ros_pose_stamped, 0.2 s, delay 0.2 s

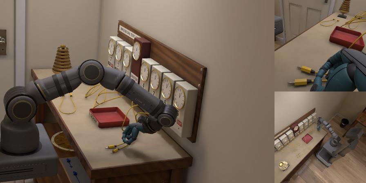R 440 -36 37, -56 1 -83, 1 100 0, 0, tips 15 32 91, 16 43 91, 5 37 62. Base. Camera -147 -1386 760, 40 86 -33, 92 -39 9
pose: {position: {x: 0.4397, y: -0.0358, z: 0.0369}, orientation: {x: -0.007, y: -0.956, z: -0.003, w: 0.293}}
gripper: {position: 0.0000}
thumb: {thumb_x: 0.0147, thumb_y: 0.0321, thumb_z: 0.0906}
index: {index_x: 0.0160, index_y: 0.0432, index_z: 0.0914}
middle: {middle_x: 0.0054, middle_y: 0.0366, middle_z: 0.0622}
base: {forward: 0.0000, left: 0.0000, turn_left: 0.000}

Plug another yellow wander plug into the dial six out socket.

pose: {position: {x: 0.4318, y: -0.0277, z: 0.0319}, orientation: {x: -0.003, y: -0.951, z: 0.000, w: 0.309}}
thumb: {thumb_x: 0.0155, thumb_y: 0.0359, thumb_z: 0.0890}
index: {index_x: 0.0169, index_y: 0.0405, index_z: 0.0899}
middle: {middle_x: 0.0054, middle_y: 0.0366, middle_z: 0.0592}
base: {forward: 0.0001, left: 0.0001, turn_left: 0.000}
